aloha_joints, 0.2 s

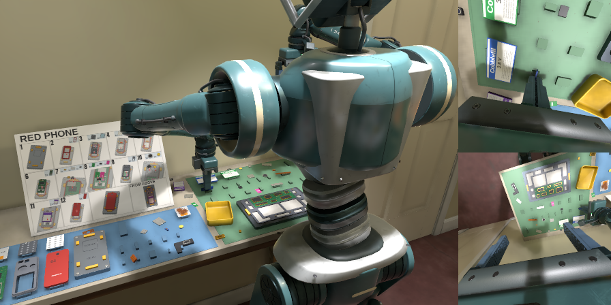R joints 90 35 -66 110 -81 113 -103, 395 -130 366, 0 0 -100, 0 100 0, 110. L joints 72 30 -103 83 77 -67 -33, 477 145 28, 0 0 -100, -100 1 0, 2. Torso joints 472. Base. Camera -517 461 656, 84 -34 -44, -37 -93 0
[1.262, 0.523, -1.795, 1.446, 1.337, -1.169, -0.583, 0.02, 1.576, 0.616, -1.148, 1.923, -1.411, 1.967, -1.801, 1.00, 0.472, 0.000, 0.000, 0.000]

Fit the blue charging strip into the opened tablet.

[1.278, 0.512, -1.776, 1.431, 1.397, -1.227, -0.605, 0.00, 1.578, 0.617, -1.147, 1.925, -1.409, 1.968, -1.800, 1.00, 0.472, 0.000, 0.000, 0.000]
